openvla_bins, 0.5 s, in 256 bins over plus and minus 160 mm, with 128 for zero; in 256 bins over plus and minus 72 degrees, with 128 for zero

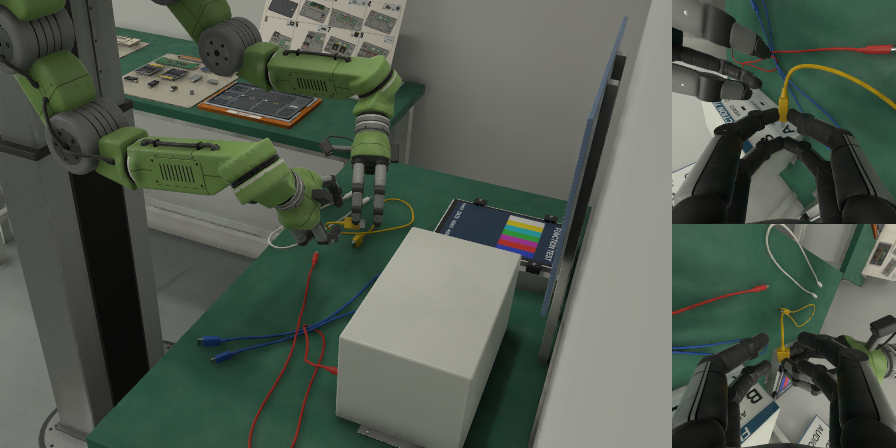R -17 -13 1177, 37 23 90, 8 -97 22, 31, tips 18 -24 147, 18 23 147, -18 23 147, -18 -23 147. L 53 -10 1212, -7 97 -22, 3 22 97, 4, tips 18 9 146, 18 -11 147, -18 -5 145, -18 5 145. Base. Camera 769, 3 -84 -54

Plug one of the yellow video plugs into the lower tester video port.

129 130 133 128 130 125 63 128 128 128 128 128 128 128 128 128 128 128 128 127 129 128 128 128 128 0 128 126 125 128 131 122 128 131 124 128 125 124 128 128 128
